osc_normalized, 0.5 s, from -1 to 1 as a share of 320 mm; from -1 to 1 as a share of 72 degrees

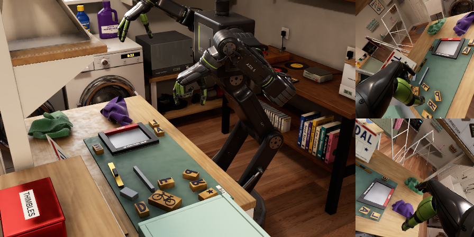R 425 53 398, 0 0 -100, 100 0 0, 96, tips 15 -12 123, 21 106 124, 4 106 125, -13 107 122, -28 104 102. L 375 500 291, 2 -1 -100, -92 40 -2, 44, tips 15 -5 125, 15 -85 125, 6 -44 75, -10 -40 66, -21 -39 59. Base. Camera 790 1551 788, -30 -84 -44, -94 34 -2

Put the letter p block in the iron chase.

[0.000, -0.001, 0.000, 0.000, 0.000, 0.000, -1.00, 0.000, 0.000, 0.000, 0.000, 0.000, 0.000, 0.000, 0.000, 0.000, 0.000, 0.000, 0.000, 0.000, 0.000, 0.000, 0.002, 0.050, -0.409, 0.003, -0.007, -0.233, 0.14, 0.000, -0.014, -0.003, 0.001, -0.013, -0.001, -0.001, 0.000, -0.001, 0.000, 0.000, 0.002, -0.001, 0.000, 0.002, 0.000, 0.000, 0.000]
